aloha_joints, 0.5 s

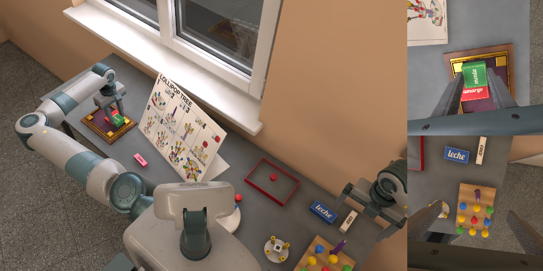R joints 100 54 -76 125 -72 104 -106, 464 -266 278, 0 0 -100, 0 -100 0, 128. L joints 114 101 -117 93 86 -87 -97, 358 738 72, 0 0 -100, -100 1 0, 46. Torso joints 653. Base. Camera -132 -170 1208, 47 39 -80, 65 -76 1
[1.982, 1.766, -2.034, 1.625, 1.493, -1.514, -1.698, 0.36, 1.746, 0.951, -1.326, 2.185, -1.262, 1.819, -1.858, 1.00, 0.653, 0.000, 0.000, 0.000]

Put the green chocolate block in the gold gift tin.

[1.952, 1.758, -2.078, 1.615, 1.498, -1.440, -1.698, 0.25, 1.745, 0.951, -1.326, 2.185, -1.262, 1.819, -1.858, 1.00, 0.653, 0.000, 0.000, 0.000]
